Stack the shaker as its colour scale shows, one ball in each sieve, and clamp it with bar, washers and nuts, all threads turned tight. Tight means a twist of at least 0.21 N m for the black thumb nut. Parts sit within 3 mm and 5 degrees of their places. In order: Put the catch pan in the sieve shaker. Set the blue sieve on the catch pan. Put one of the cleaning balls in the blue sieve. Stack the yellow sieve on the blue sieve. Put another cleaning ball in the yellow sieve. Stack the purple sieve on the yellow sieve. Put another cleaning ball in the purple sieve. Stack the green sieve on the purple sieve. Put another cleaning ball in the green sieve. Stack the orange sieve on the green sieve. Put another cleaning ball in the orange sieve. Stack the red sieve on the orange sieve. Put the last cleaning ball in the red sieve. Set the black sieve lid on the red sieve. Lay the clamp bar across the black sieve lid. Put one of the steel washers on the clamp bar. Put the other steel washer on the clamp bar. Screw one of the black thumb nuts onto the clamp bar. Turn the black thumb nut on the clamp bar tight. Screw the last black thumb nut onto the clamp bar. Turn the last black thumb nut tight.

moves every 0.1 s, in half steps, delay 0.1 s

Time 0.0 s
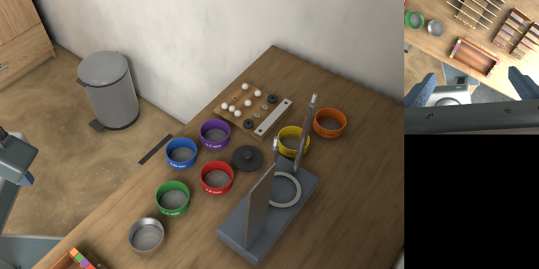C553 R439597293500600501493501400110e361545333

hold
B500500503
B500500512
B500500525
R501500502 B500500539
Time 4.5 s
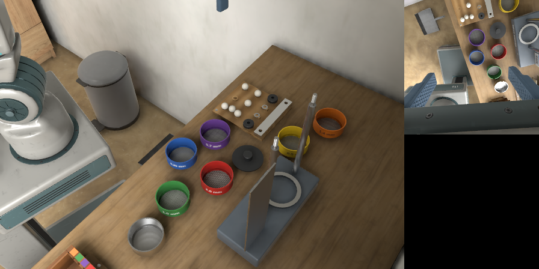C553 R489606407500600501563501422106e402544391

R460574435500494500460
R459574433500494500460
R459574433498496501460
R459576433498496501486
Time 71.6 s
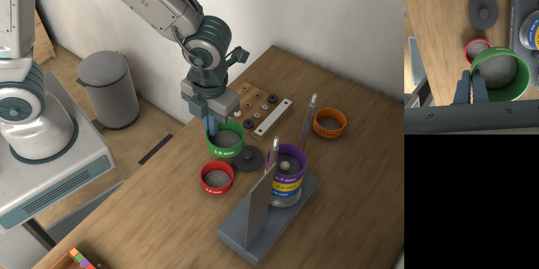C553 R498659377500600500577500436003e428551395

R601466470
R593482454
R578492447
R557498456
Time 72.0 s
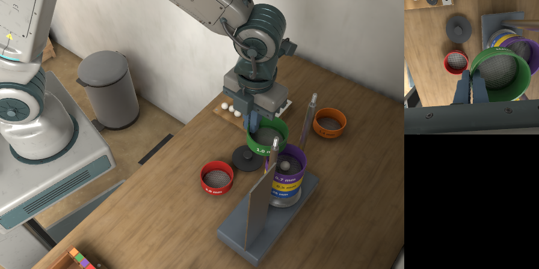C553 R517654368500600500577501436003e442558393

R535502470
R519502483
R510500490
R505500496
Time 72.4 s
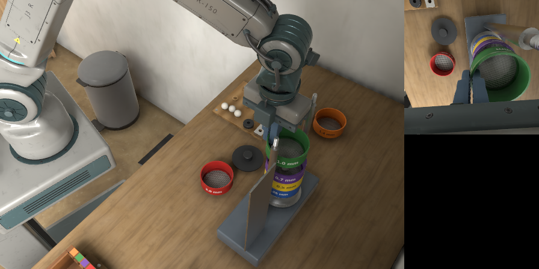C553 R523655364500600501577500436003e447561391

hold
hold
hold
R502512499
R503524500
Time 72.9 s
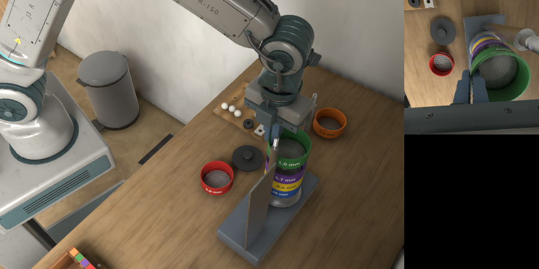C553 R523655364500600500577500436003e447562391

R503528500
R500522500
R500518500
R500516500
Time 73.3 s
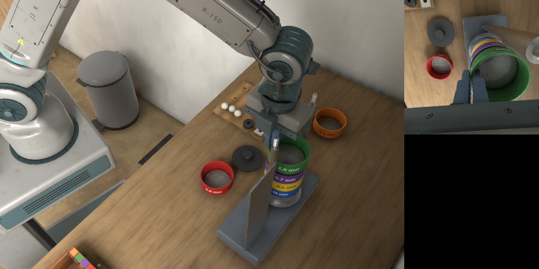C553 R524660364500600500577500436003e449563391

hold
hold
hold
R500502500500500500515
hold
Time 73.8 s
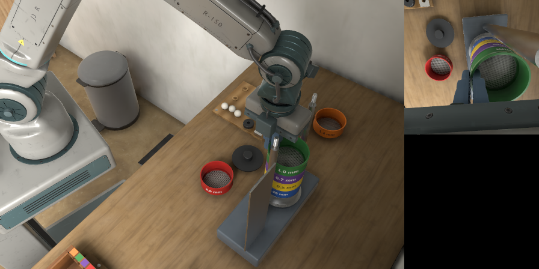C553 R524662364500600500577500436004e450563391

hold
hold
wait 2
R500480500
R498460501
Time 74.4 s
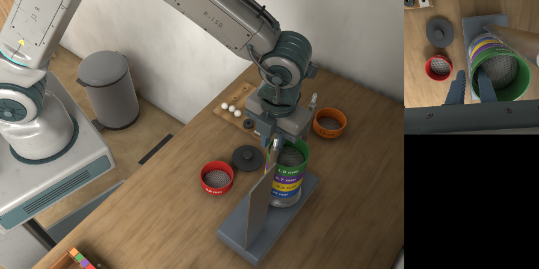C553 R524662364500600500577500436019e449563391

R490444507
R479446519500500500514
R459464539
R442488560500496500500
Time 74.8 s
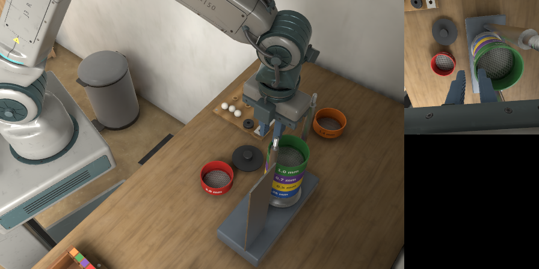C553 R521651366500600500577500436033e442558392

R445516576498478501500
R459536585498460501500
R482556587500452500500
R494564588501450502500e515512529
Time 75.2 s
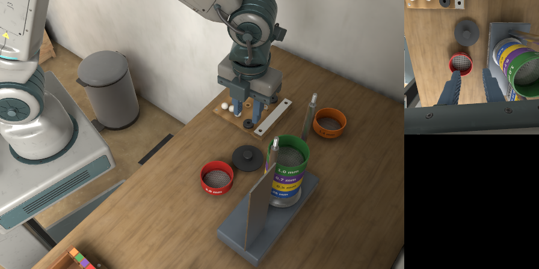C553 R510655382500600500587500451033e435554397

R500568586501450502500
R500568586500452500500
R500568586500452500500
R500568586500450500500
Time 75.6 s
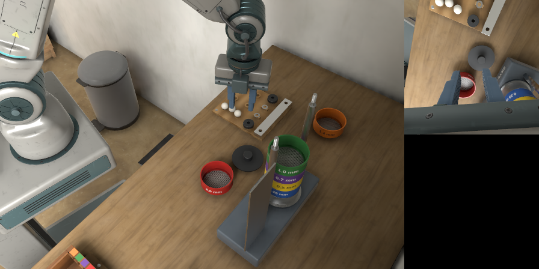C553 R510670400500600500599500485033e441559403

R502570584502450499500
R499568581502452499500
R499570564500456500500
R500570546500464500500
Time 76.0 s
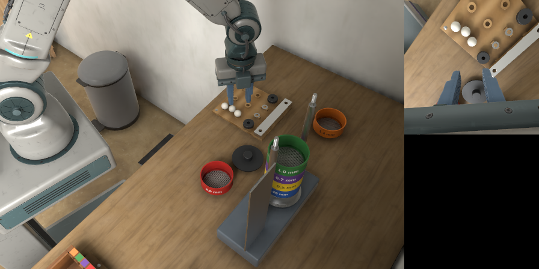C553 R510684418500600500598500521033e449565409

R501556524500478500500
R500536510502492499500
R501520504
R500512500
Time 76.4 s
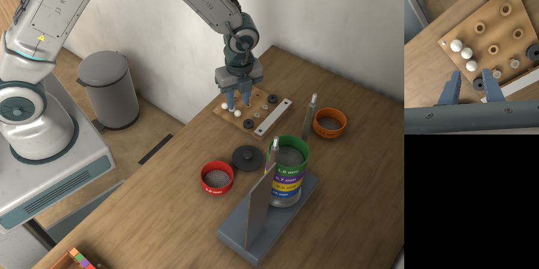C553 R510695423500600500594500534033e454570410

R502506499
hold
hold
hold
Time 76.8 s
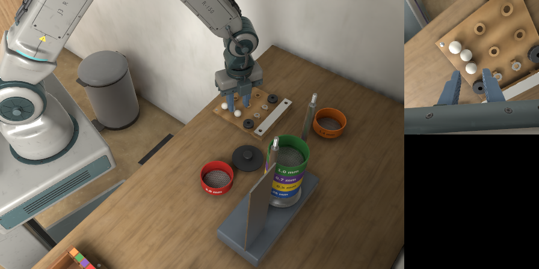C553 R510696422500600500594500534033e454570410

R500510500
R498522501
R498530501
R500530500
R500522500
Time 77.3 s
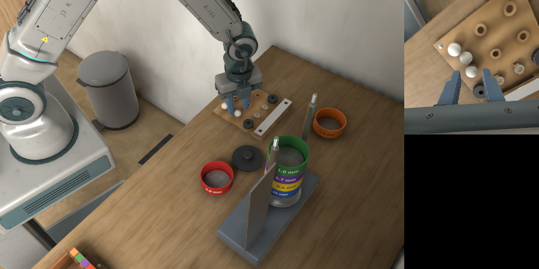C553 R510701422500600500594500534033e457573411

R500514500
R500506500
R500502500
hold
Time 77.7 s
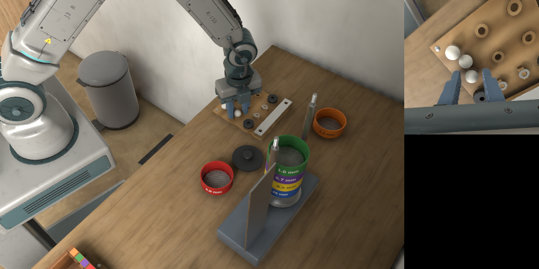C553 R510703422500600500594500534033e458574411

R500500500500500500483
hold
hold
hold
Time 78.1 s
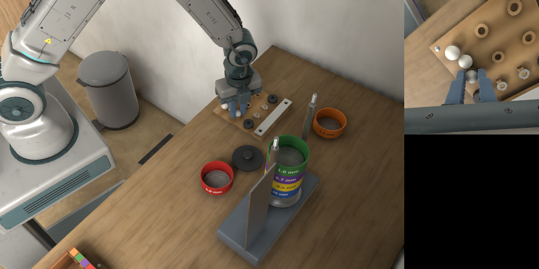C553 R510703422500600500594500534018e458574411

hold
R500500500500500500496
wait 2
R500482500
R500460497500502500500
R499434486499512498500
R500418470499524496500
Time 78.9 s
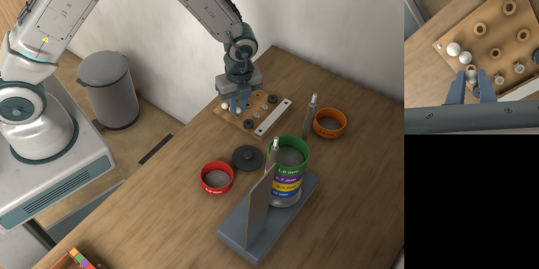C553 R510696421501600500595499531018e454570410

R501416449498534494500e446452486
R503422432500540493500e449458483
R506428422500544493500e454462480
R505430418497546492500e457466477
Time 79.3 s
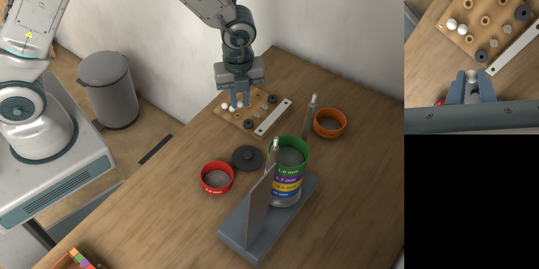C553 R511679408506600499600494503018e443560406

R504430416497546492500e459470476
R504432416498544491500e460474478
R504432416498544491500
R505432418497544492500
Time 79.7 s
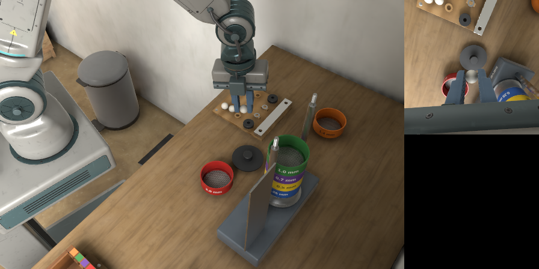C553 R512664391511599495595488471018e434555401

R506432417497544492500
R514436416498544491500
R530454414498540491500
R549472417498532494500
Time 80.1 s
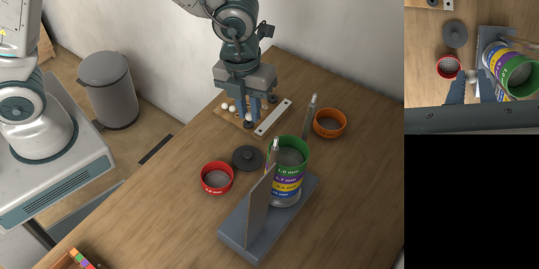C553 R515651373515598489580482443018e431553398

R559492429499518498500
R557502443
R543504461
R530504477499500498500
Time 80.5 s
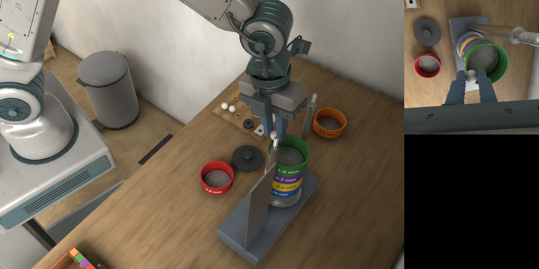C553 R526651361514598488576481437018e442558395

R516502488
R510502493
hold
hold
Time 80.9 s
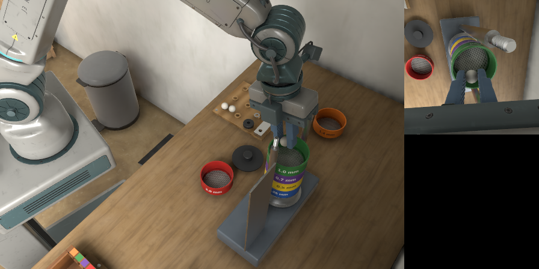C553 R529651359515598487575481437018e444560394

hold
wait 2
R503518498
R506536495
R508546494
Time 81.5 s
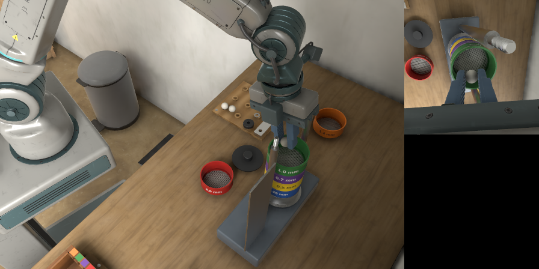C553 R529654359515598487575480437018e446561394

R506544495
R505534496
R503522498
R502510499
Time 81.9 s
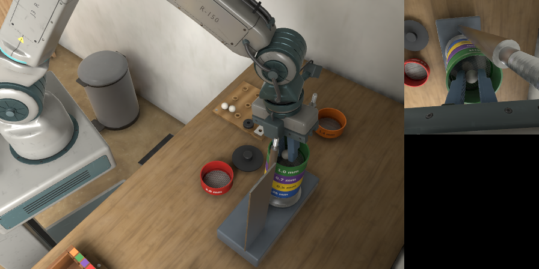C553 R531662358515598487575481437018e450564394

hold
hold
R500500500500500500510
R500500500500500500507
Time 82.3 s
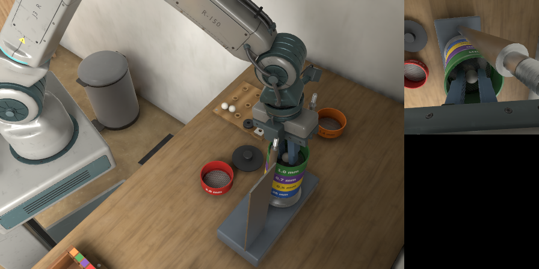C553 R531663358515598487575481437026e450564394

hold
hold
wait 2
R497480502
R492458506
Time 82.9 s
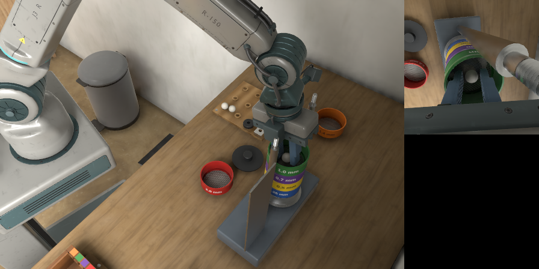C553 R531662358515598487575481437025e449563394

R484440512
R474440522
R459460539
R450486556
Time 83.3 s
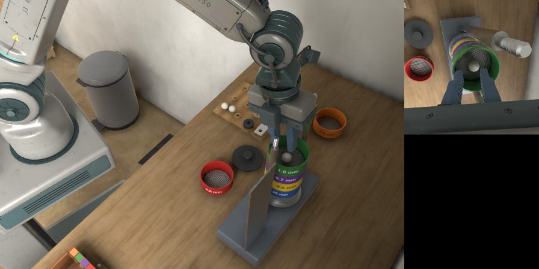C553 R527651361515598487575480437025e440557395

R474510568502500503500
R509528571504500505500
R542544571505500506500e548532533
R561550572505500506500
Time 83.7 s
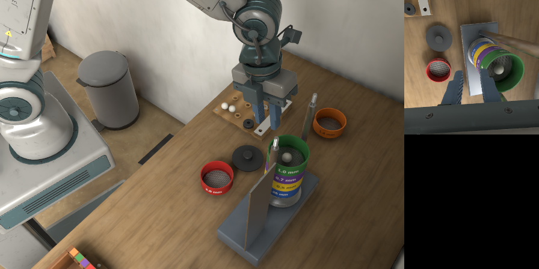C553 R524654375513599489576483437025e441558401

R566552573505500506500
R568552571506500505500
R568552571506500505500
R569552570506500505500
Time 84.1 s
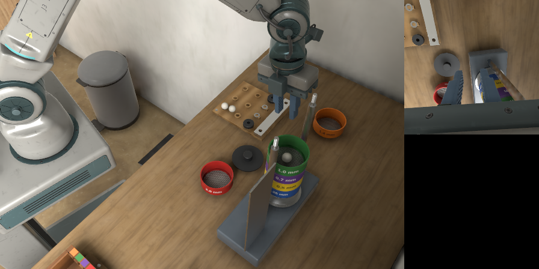C553 R538665390508599493576489436025e456571407

R569552573506500505500
R568550571506500505500
R568552571505500506500
R567554567504500505500
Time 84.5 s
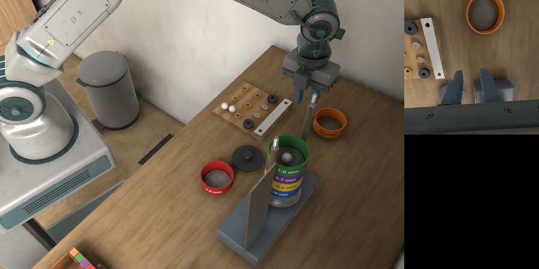C553 R552675406504600497577495436025e470588410

R554560557505500504500
R540562542505500504500
R524552524
R511538511
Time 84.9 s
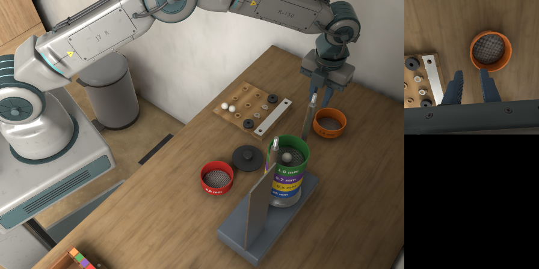C553 R562688417499600500577500436025e479606412

R502522503
R500514500
hold
hold
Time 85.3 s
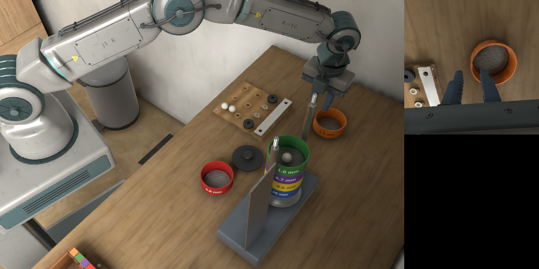C553 R563693418500600500577500436025e479608412

hold
hold
R500516500
R501532502
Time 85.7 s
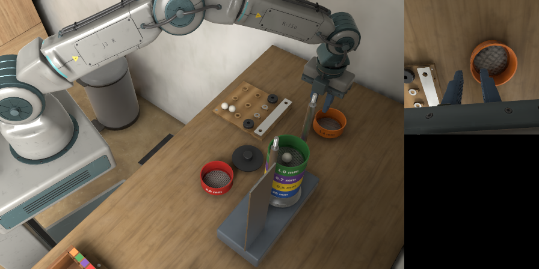C553 R563694418500600500577500436025e479609412

R501544502
R501542502
R498534501
R500522500
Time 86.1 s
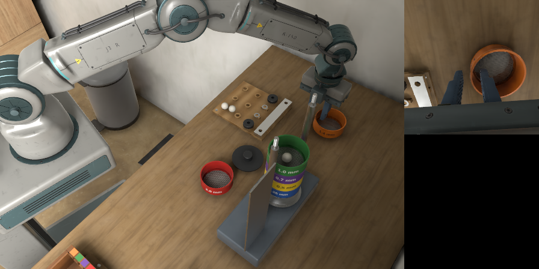C553 R563702418500600500577500436025e481613412

R500512500
hold
hold
R498498501502500499475
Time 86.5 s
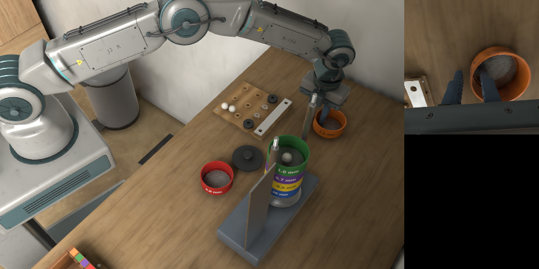C553 R563704418500600500577500436025e481614412

hold
hold
hold
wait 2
R500480500
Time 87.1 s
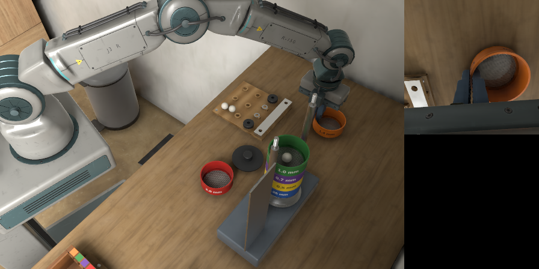C553 R563704418500600500577500436003e481614412

R499456498
R491426495e482452506
R476410488
R457406480
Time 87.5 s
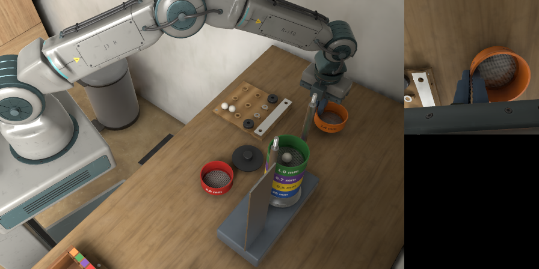C553 R562693417501600501577500436003e477604412

R441410472498500501500
R432416467
R430420465
R429420464
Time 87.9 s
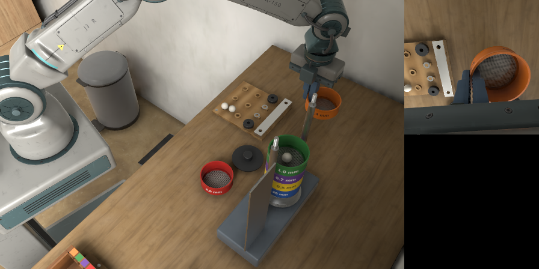C553 R549675411501600500577500436003e465582411

R428422462
R426426456
R427432448
R427440438
